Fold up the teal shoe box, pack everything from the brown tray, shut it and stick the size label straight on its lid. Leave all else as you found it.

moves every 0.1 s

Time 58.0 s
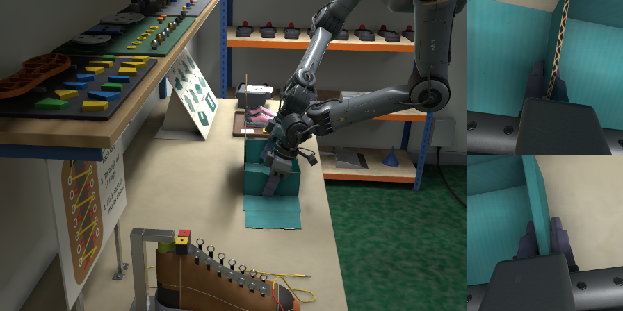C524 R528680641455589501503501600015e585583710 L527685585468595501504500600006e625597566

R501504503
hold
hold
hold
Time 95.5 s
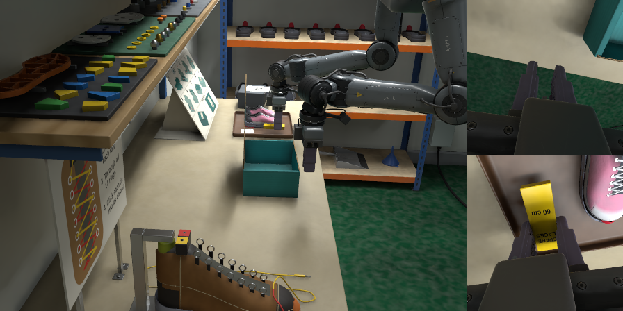C524 R545677708500600500509500600028e625600672 L553654565500600500503500600019e631595535

R498449492
R496459475500499501500
R493474455500499502500
R491488439500498503500
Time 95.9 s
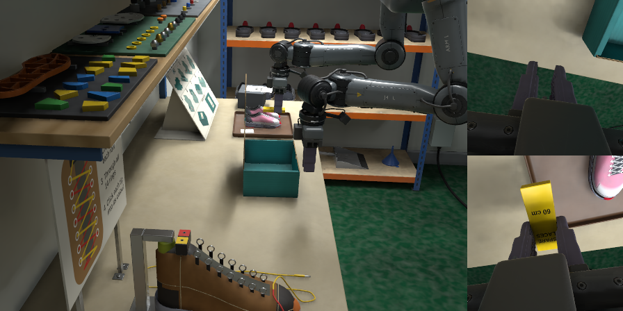C524 R543659697498600500508500600028e632600674 L553654565500600500503500600019e631595535

R489496434500498504500 L500500499
R489499434499498504500
R489499433499498504500
R487500433500498503500
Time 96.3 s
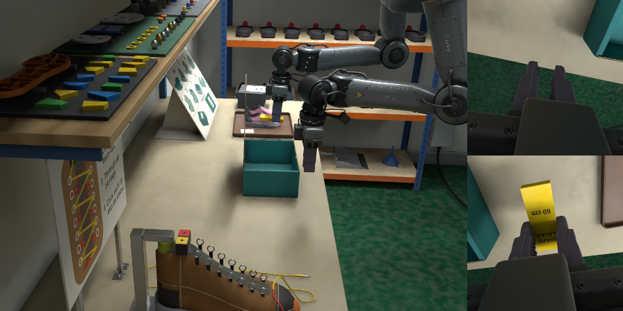C524 R539658671493600500506500600028e632600678 L553654565500600500503500600019e631595535

R486500436500498502500
R484499438499499502500
R482500440
R484512451
